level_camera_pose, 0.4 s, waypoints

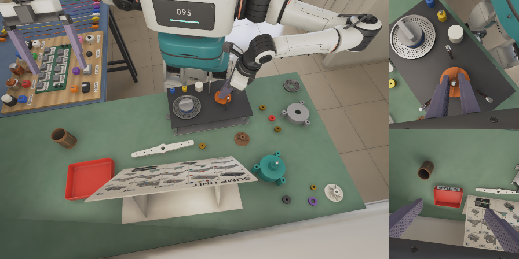R -414 448 434, 5 88 -48, 99 0 12, 128. L 88 659 484, -33 94 12, 35 0 94, 18. Base. Camera 1572, -3 90 44, 100 3 0
R396612359505588452599500512128 L522665371467594512535500594018 B500500500

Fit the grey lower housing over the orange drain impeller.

R397612359 L522662371467594512535500594030
